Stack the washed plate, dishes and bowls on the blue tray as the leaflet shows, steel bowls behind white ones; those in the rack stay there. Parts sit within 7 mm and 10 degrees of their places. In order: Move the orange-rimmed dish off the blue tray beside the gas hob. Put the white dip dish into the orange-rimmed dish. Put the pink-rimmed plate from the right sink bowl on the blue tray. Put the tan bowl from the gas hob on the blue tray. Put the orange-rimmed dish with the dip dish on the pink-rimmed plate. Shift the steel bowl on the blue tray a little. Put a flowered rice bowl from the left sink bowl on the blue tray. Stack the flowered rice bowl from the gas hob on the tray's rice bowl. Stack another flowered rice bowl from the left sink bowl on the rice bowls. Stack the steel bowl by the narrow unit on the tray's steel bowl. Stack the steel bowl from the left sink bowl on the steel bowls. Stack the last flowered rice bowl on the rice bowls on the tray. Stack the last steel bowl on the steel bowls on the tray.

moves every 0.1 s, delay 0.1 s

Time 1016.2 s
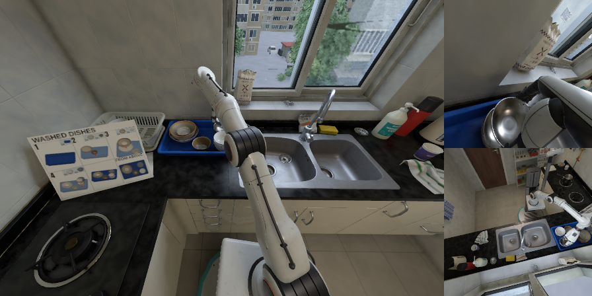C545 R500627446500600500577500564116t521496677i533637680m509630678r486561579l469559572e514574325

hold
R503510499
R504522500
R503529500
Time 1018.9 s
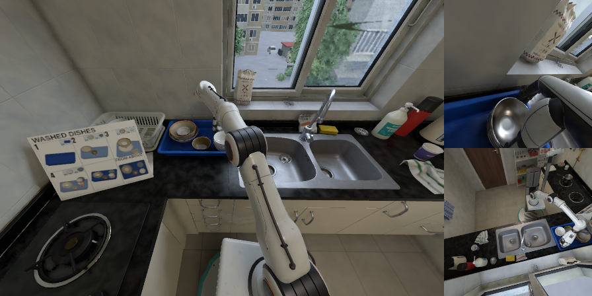C545 R501642447500600500577500564124t521492677i533640680m509635678r486561579l469559572e514574325

Ri501505499m500510500r500498505l500498504
Rt500498499r499498509l501498508
Rt500499500l501500505
R501498499t500498500i500499500r499500505l501500504
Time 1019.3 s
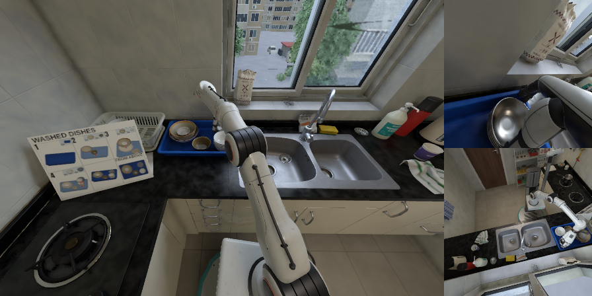C545 R501642447500600500577500564133t521490677i534645678m509644678r486559585l469557577e514574325

Rr500500503l501500502
R501498499r500500503l500500502
R501492499l500500502
R501483499r500499502l500499502
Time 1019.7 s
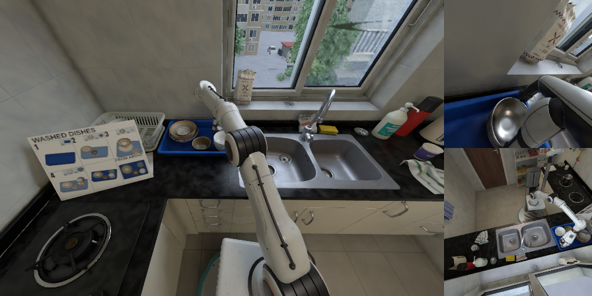C545 R501642447500600500577500564132t522488676i533639680m509645678r486558592l469556582e514574325

R502470498l501499501
R503459496l501499501
R509459490
R517469479
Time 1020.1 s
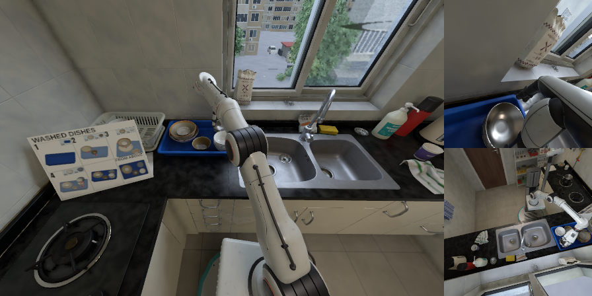C545 R501630446500600500577500564132t521489676i533639680m509645678r486557594l470556584e515573324

R525479469
R530483463
R532486460
R532487460
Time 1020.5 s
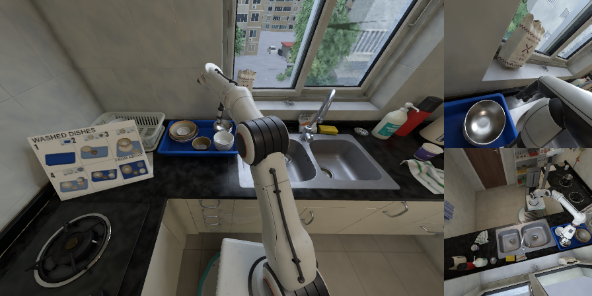C545 R511620435500600500577500564132t521488676i533639680m509645678r486557594l470555584e521555311

R532488461
R532488460
R533488460
R531488462
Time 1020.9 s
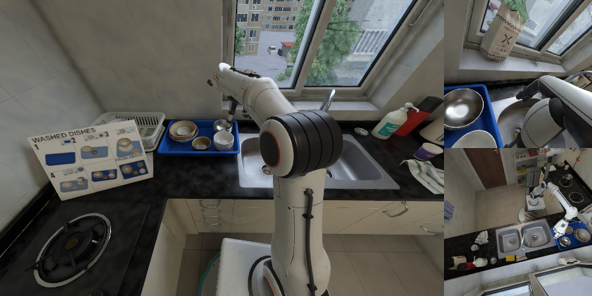C545 R524615418499600501577500564132t521488676i533639680m509645678r486557594l470555584e530542293

R528489466
R521491475
R513494484
R506498493
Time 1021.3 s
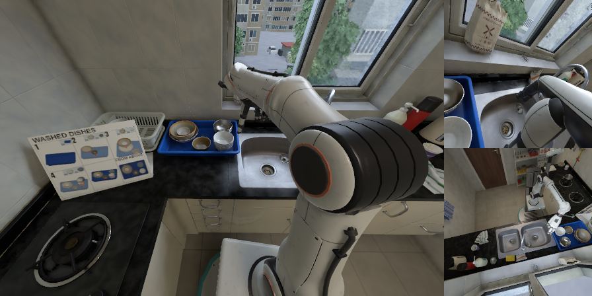C545 R536611404499600501577500564132t521488676i533639680m509645678r486557594l470555584e536535278

R502499498
hold
R500499499
hold
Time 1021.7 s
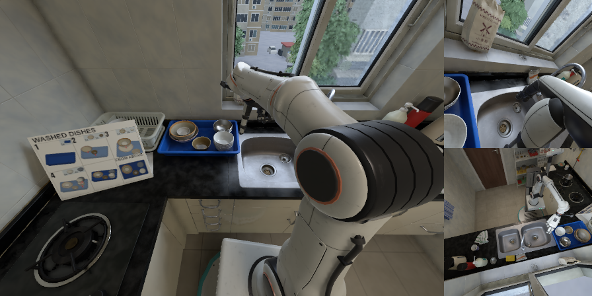C545 R537611402500600500577500564132t521488676i533639680m509645678r486557594l470555584e536535277

hold
hold
hold
hold
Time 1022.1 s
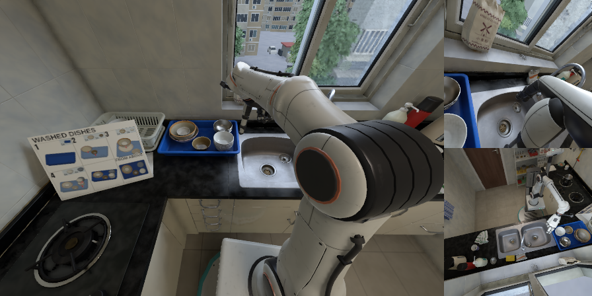C545 R537611402500600500577500564132t521488676i533639680m509645678r486557594l470555584e536535277

hold
hold
hold
hold
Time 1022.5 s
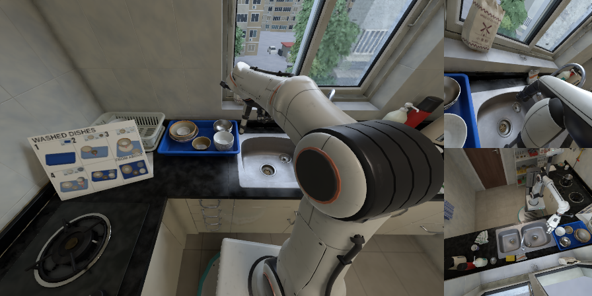C545 R537611402500600500577500564132t521488676i533639680m509645678r486557594l470555584e536535277

done
